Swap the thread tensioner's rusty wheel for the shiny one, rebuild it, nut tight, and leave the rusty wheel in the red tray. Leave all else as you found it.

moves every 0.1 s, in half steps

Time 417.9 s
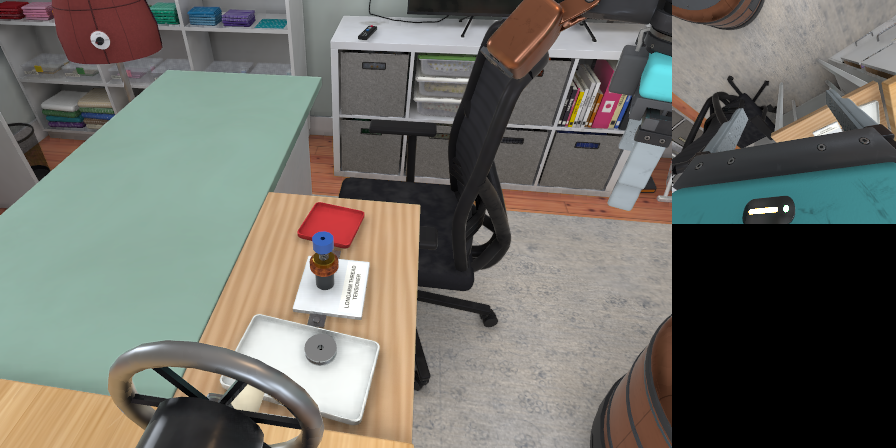C541 R575569350500600500451500413110

R503500501500500500460
R494502501500500500460
R481504502500500500460
R455508502500500500478
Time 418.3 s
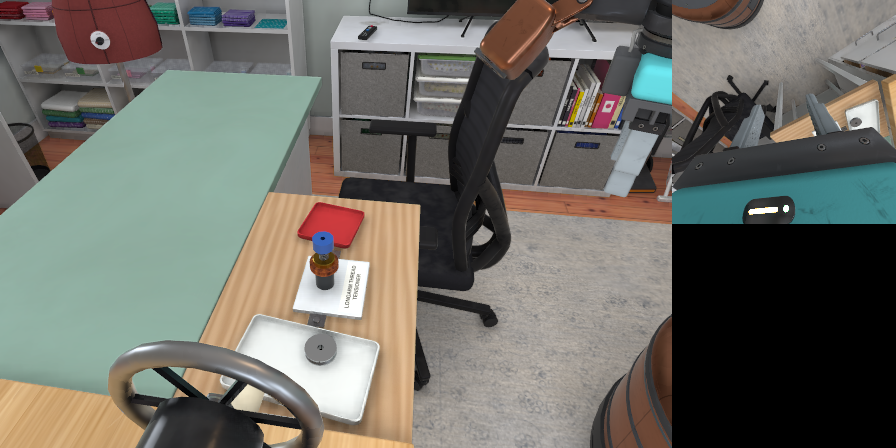C541 R573569350500600500451500413059

R428512505
R405518507
R394518507
R390518507
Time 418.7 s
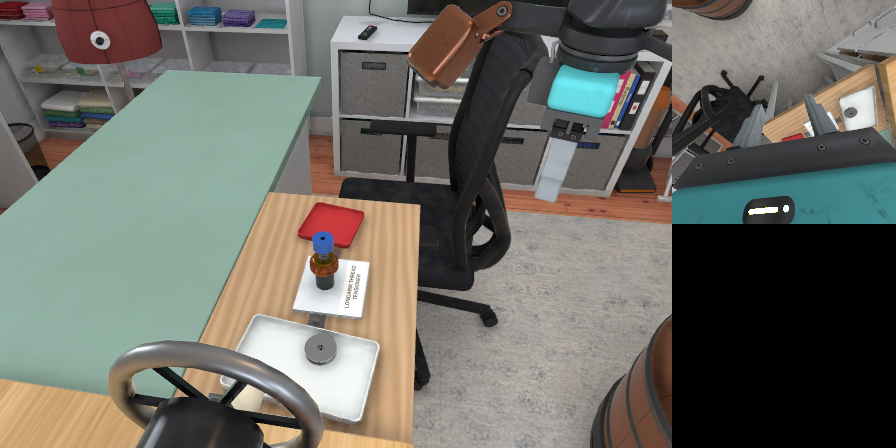C541 R554572351501600500451500413056

R389518505
R387520506
R388520508
R390518509
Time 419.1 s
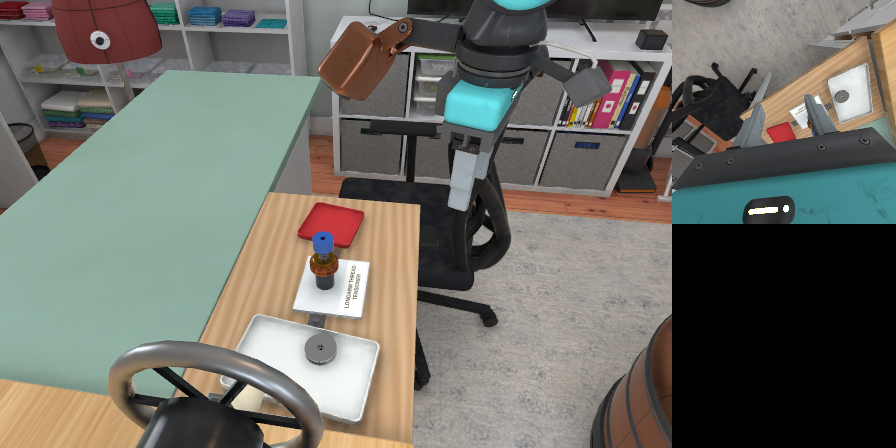C541 R532576352501600500451500413056

R396516506
R415514505
R438512503
R462506504
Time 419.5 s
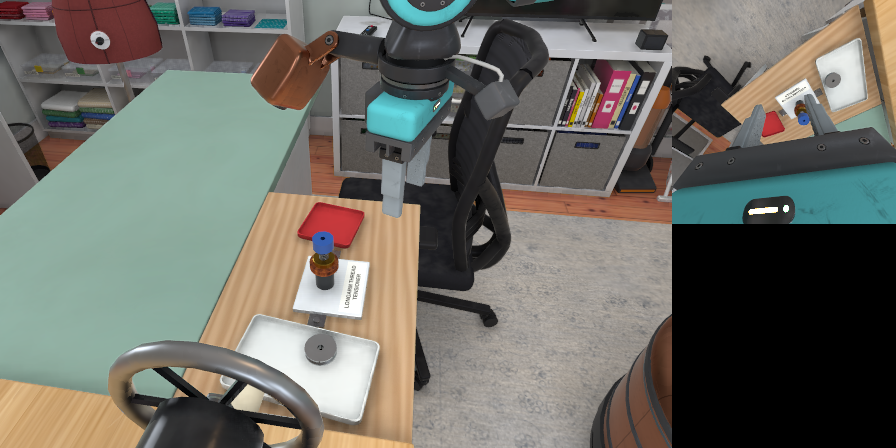C541 R518578353501600500451500413056

R479502503
R490502502
hold
hold
R503500501
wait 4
R505500502
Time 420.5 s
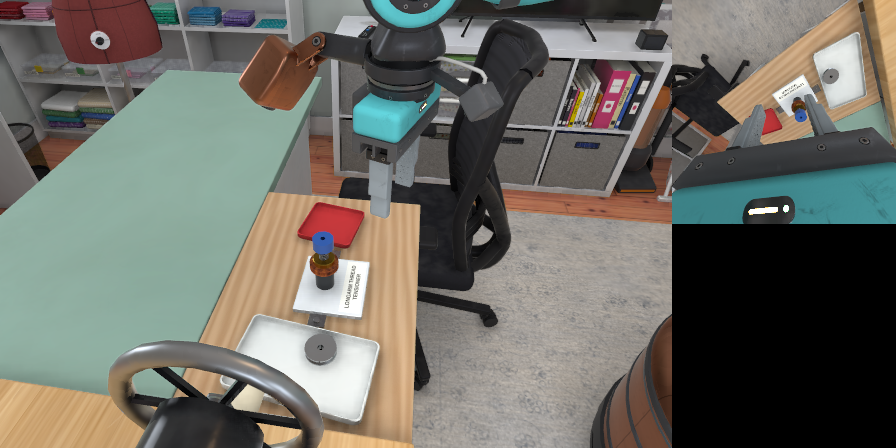C541 R514579353500600500451500413056

hold
hold
hold
R498502501500520500488
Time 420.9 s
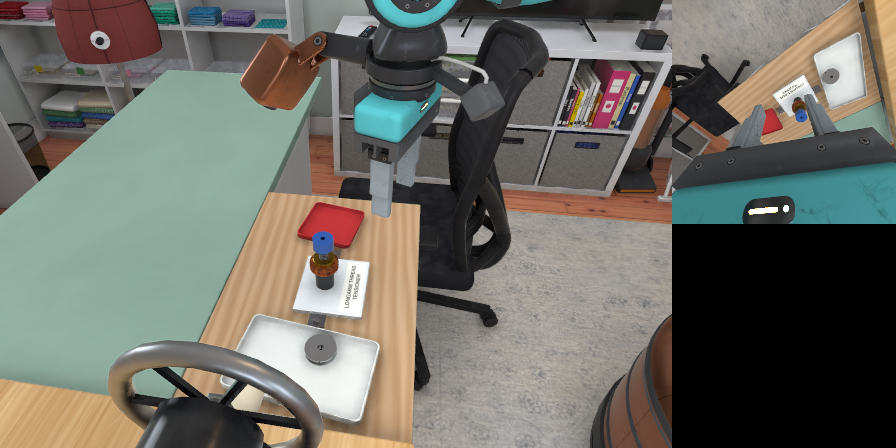C541 R515579353500600500451500413056

R493504503500544500500
R483508505500570500500
R475512509500586500500
R464516512500600500500
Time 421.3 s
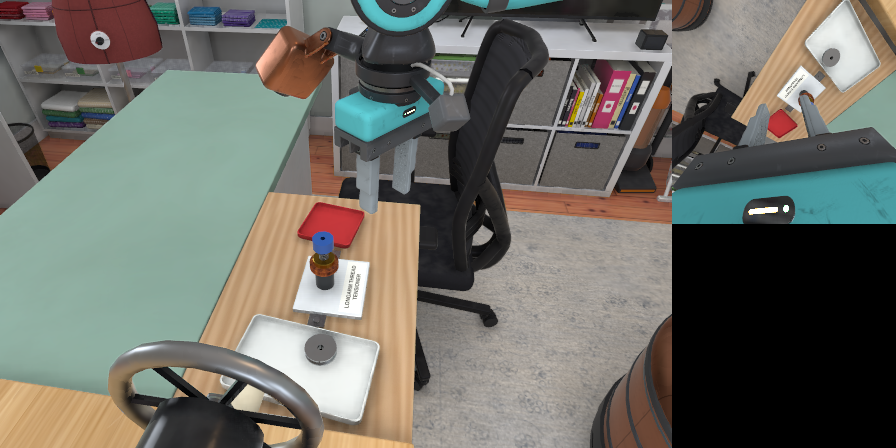C541 R512579354500600500426500433044

R456520515501610502500
R451526517500620500500
R448530516500626500500
R450534515500626500500
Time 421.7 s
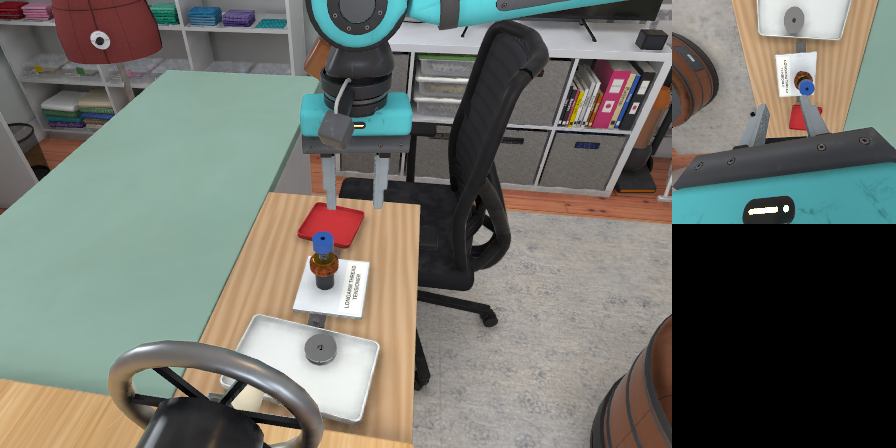C541 R504584356500600500400500500044

R454534514502624499500
R465532511500620500500
R477528508500614500500
R489524505500600500500
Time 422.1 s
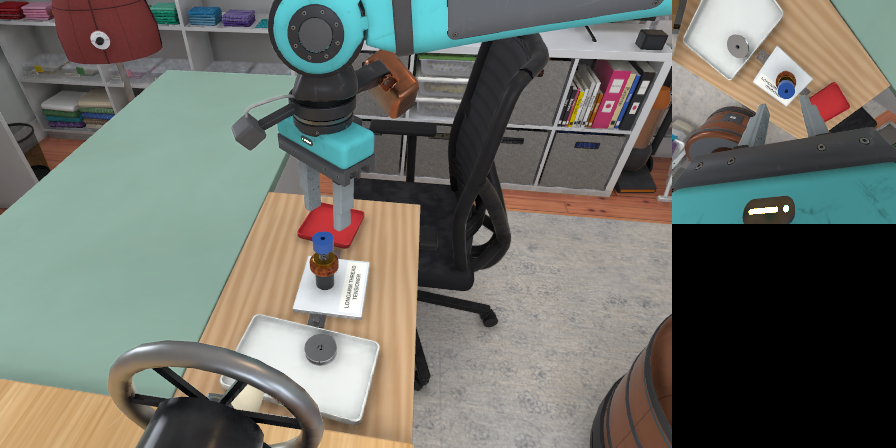C541 R495591359500600500438500578044

R495518504500586500500
R499514503500564500500
R501510502500542500500
R503506501500520500500
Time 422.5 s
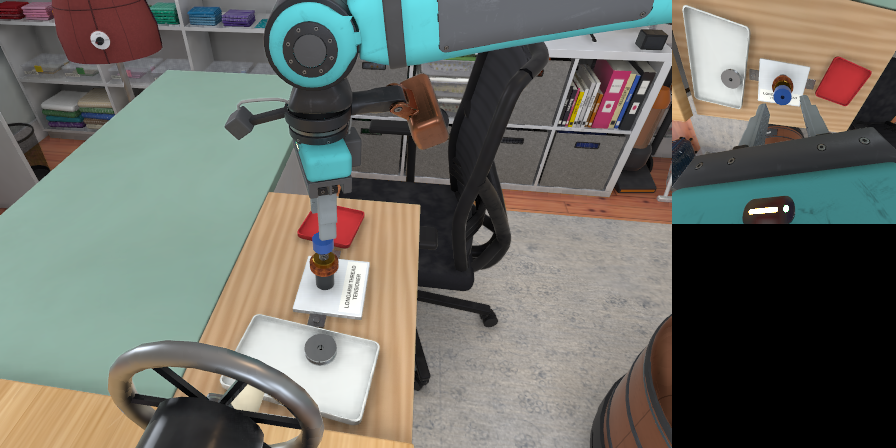C541 R494594359500600500479500598044

hold
hold
R503500501500500500500
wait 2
R502508499500500500497
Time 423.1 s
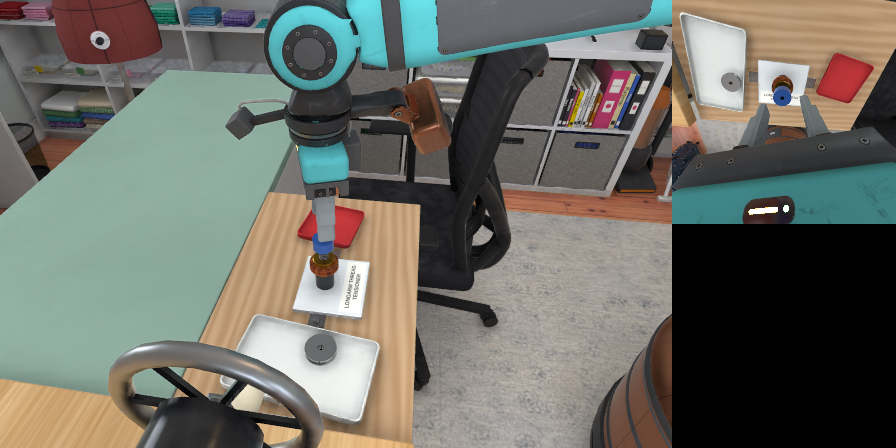C541 R494594359500600501482500598044

R503518497
R503532497
R501538497
R502536499
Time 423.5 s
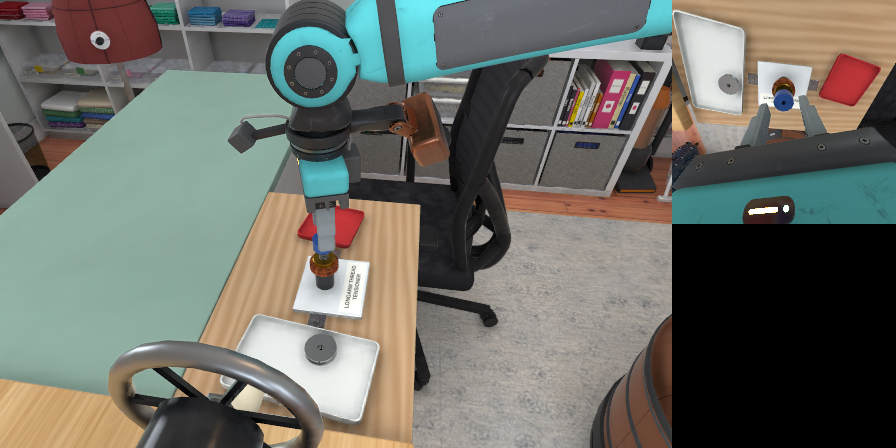C541 R494599359500600501482499598041

R502526499
R503514501
hold
hold
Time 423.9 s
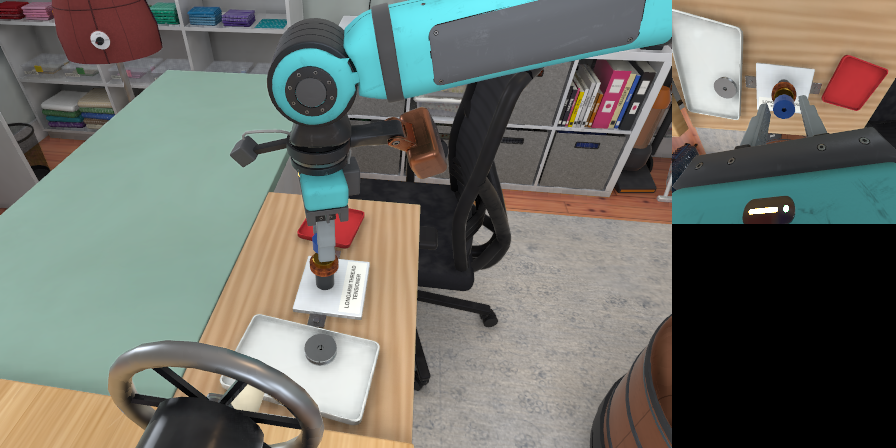C541 R494602359500600501482500598041

hold
R503500501498500501460
hold
hold
hold
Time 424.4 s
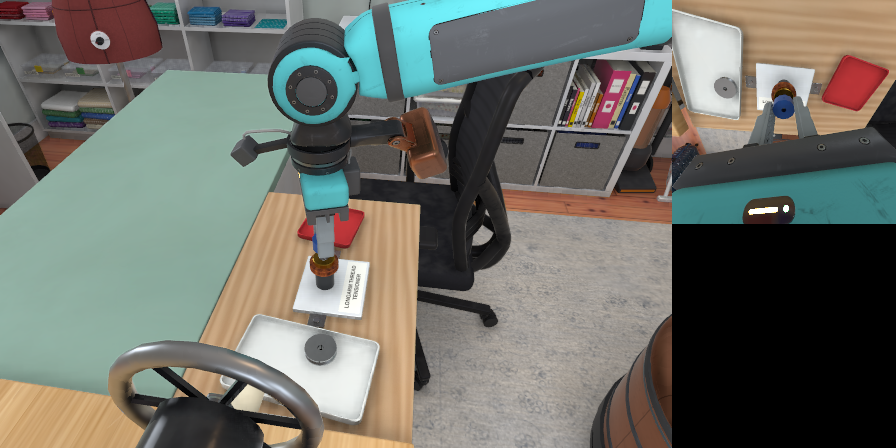C541 R494603359500600500482500598027

R502500499500474500500
R502500499500430500500
R502498499500392500500
R502498499500376500500
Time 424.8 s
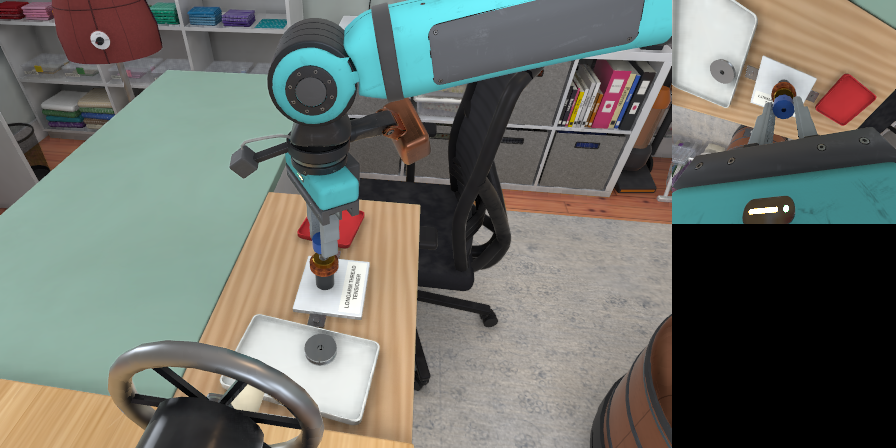C541 R494603359500600500447500585027

R502498499500372500500
R502498499500372500500
R504498498500396500500
R504498498500442500500
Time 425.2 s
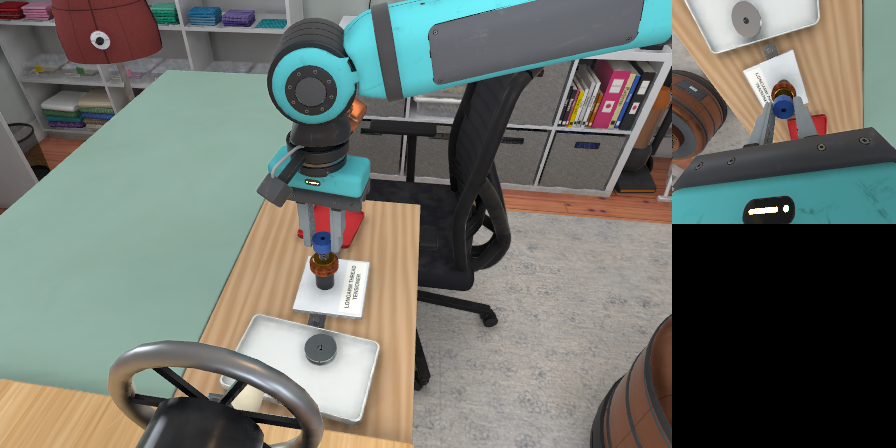C541 R494602359500600500402500522027

hold
hold
hold
R504498498500454500500
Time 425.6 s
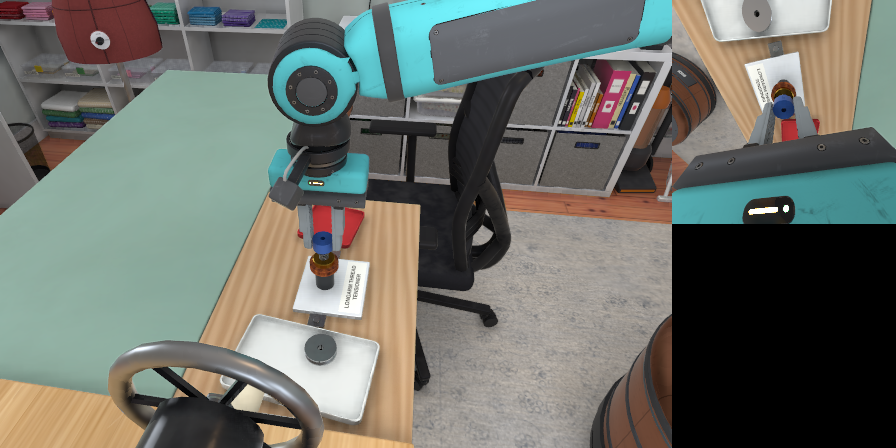C541 R493602359500600500401500513027

R504498498499408498500
R504498498499378498500
R504498498500372500500
R505498498500372500500
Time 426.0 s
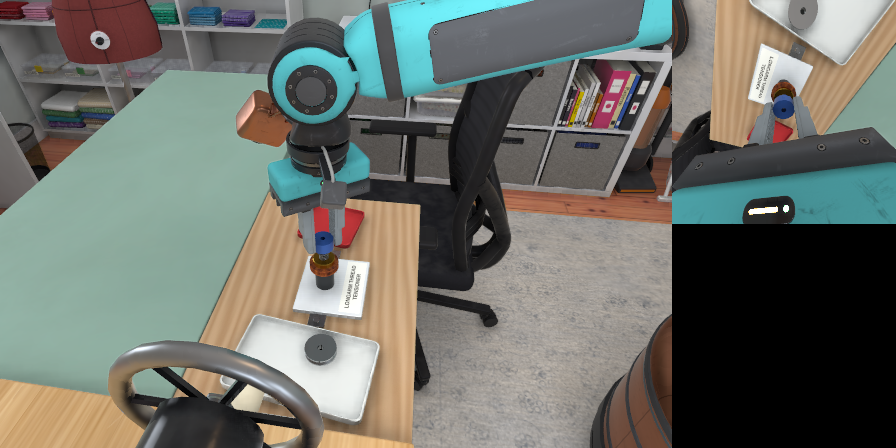C541 R493602359499600500415500447027

R505498498500372500500
R506498499500372500500
R506496499500372500500
R506496499500372500500
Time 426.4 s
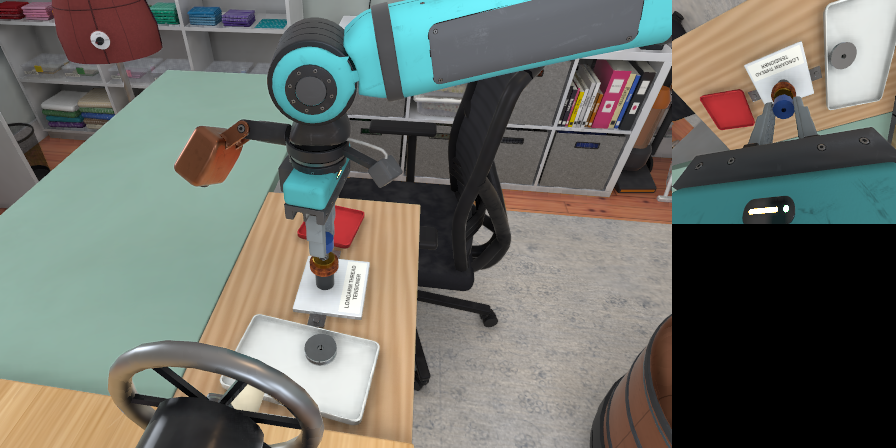C541 R493602359499600500483500402027

R506496499502374499500
R506496499502374499500
R506496499502372499500
R507496501502372499500
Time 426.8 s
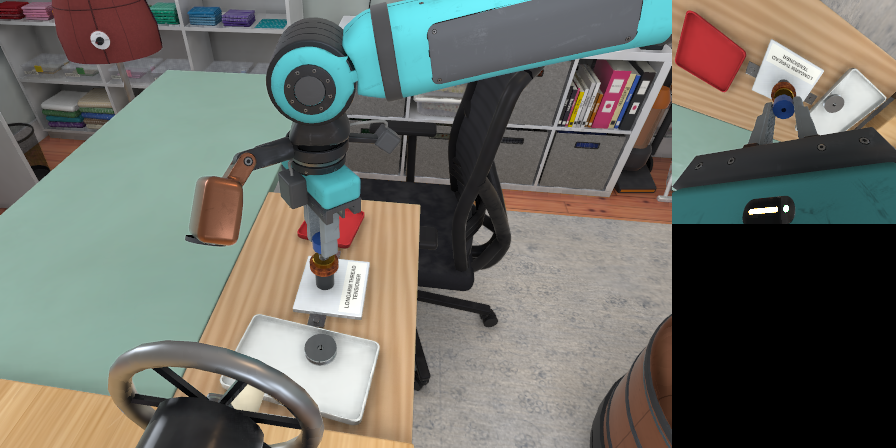C541 R493602359500600499553500415027

R505496502500372500500
R505496502500372500500
R505496502500372500500
R505496502500374500500
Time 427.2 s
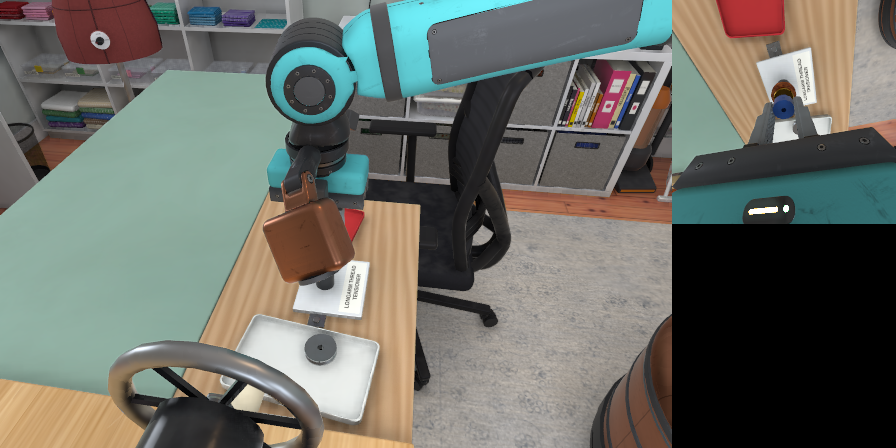C541 R493602359500600500600500493027

R505496502501374502500
R504496500500372500500
R503496501500372500500
R503494501500372500500
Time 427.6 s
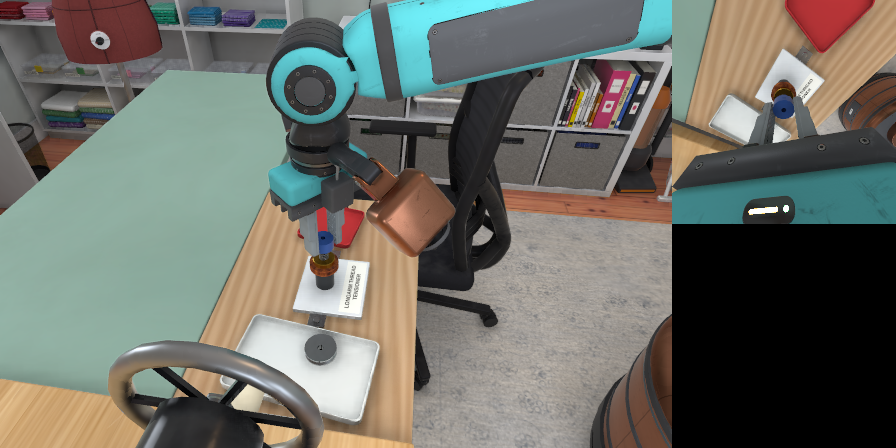C541 R494602359500600500579500562027

R503494501500382500500
R503494501500420500500
R503494501500464500500
hold
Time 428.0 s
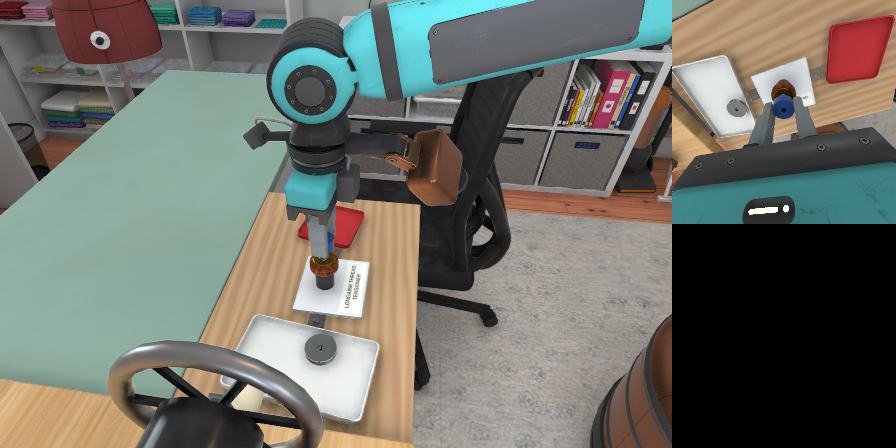C541 R494602359501600500524499597027

hold
hold
R503496501498500501511
hold
hold
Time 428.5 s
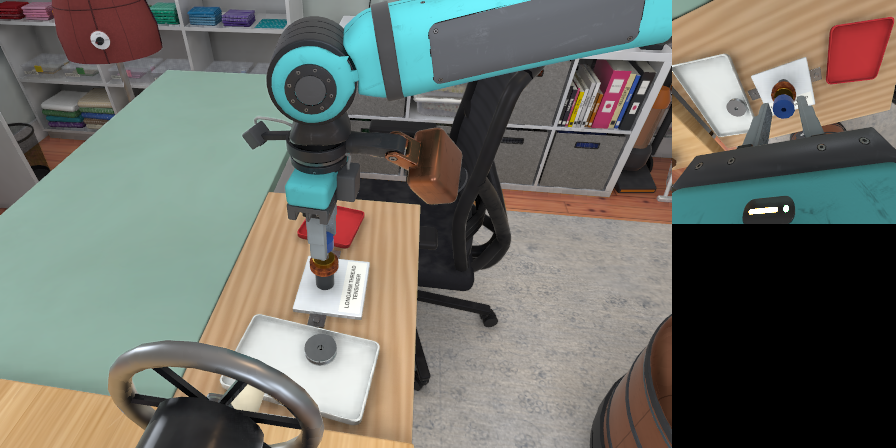C541 R494602359500600500523500597036

R503500501500500500500
R502502499500524500500
R502500499500570500500
R500500500500608500500
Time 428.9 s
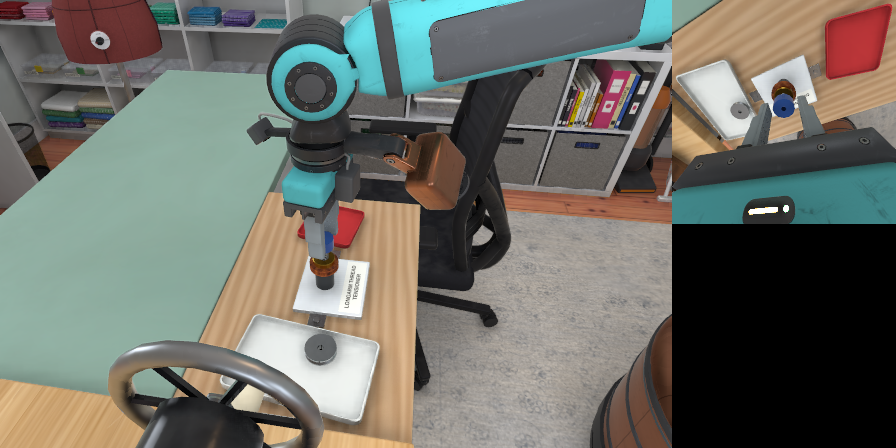C541 R494602359500600500532500595038

R501500502500624500500
R503502501500626500500
R503500501500628500500
R503500501501628502500
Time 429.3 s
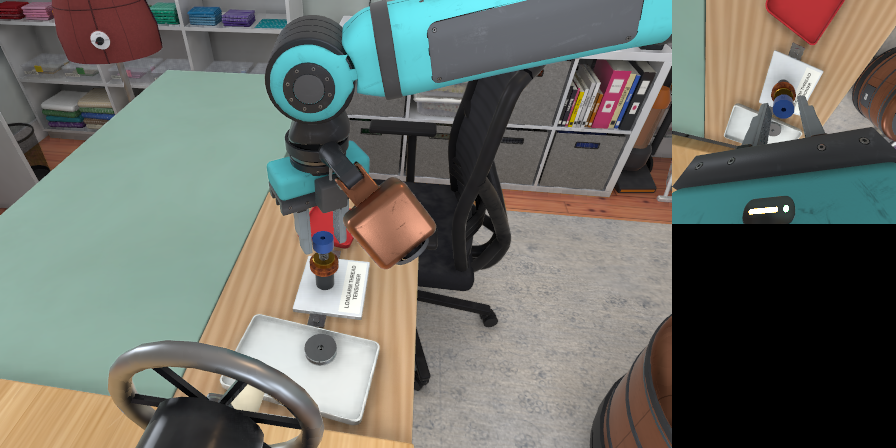C541 R494602359501600500594499533038

R503500501501628502500
R503500501499626503500
R502500499498626501500
R502500499498628501500
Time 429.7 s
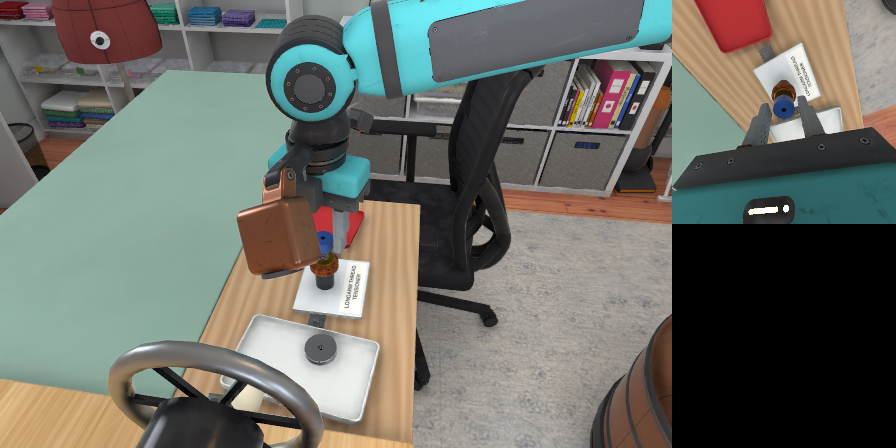C541 R494602359500600500588500452038

R503500501500628500500
R503500501501628502500
R503500501501626502500
R503500501501626502500
